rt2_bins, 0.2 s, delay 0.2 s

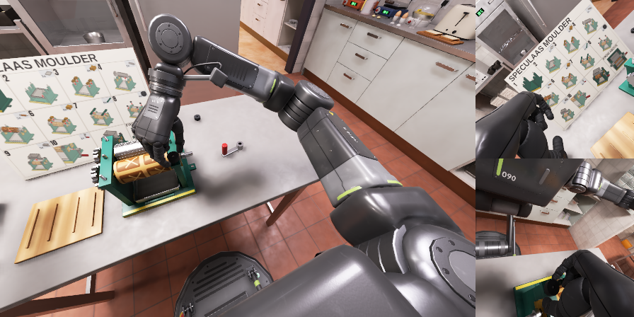R 409 -1 957, 0 0 -100, -69 72 0, 19, tips 16 23 124, 15 70 125, 6 44 74, -10 41 66, -22 40 59. L 512 379 1012, 0 0 -100, -98 19 0, 17, tips 17 -24 106, 17 -69 107, 6 -44 74, -10 -40 66, -21 -40 59. Base. Camera 141 -31 1266, 53 -29 -80, -40 -91 6

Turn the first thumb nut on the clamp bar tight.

0 128 129 128 129 127 130 223 128 128 128 128 128 128 128 128 128 128 128 128 128 128 128 128 128 128 128 128 128 208 128 128 128 128 128 128 128 128 128 128 128 128 128 128 128 128 128 128
